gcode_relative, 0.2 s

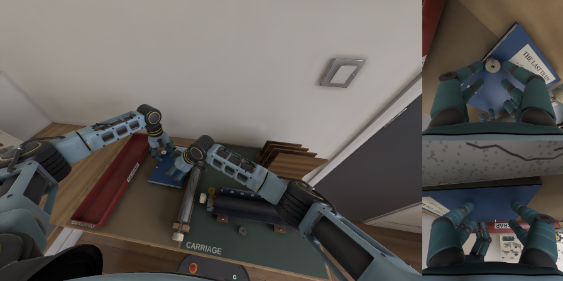R 436 219 45, 6 59 -81, -99 10 0, 59, tips 19 -38 131, 19 38 131, -19 38 131, -19 -38 131. L 504 296 37, -6 -6 -100, 63 -78 0, 30, tips 19 23 131, 19 -23 131, -19 -24 131, -19 24 131. Base. Camera 129 13 586, 67 11 -73, 16 -99 0

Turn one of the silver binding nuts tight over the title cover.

T1 G91 G1 X0.0 Y0.0 Z0.0 A0.0 B0.0 C0.0 S57.4
T1 M100 (thumb) 0.8 -1.2 -0.5
T1 M100 (index) 0.0 1.1 0.1
T2 G91 G1 X0.0 Y-0.4 Z0.1 A0.0 B0.0 C0.0 S30.5
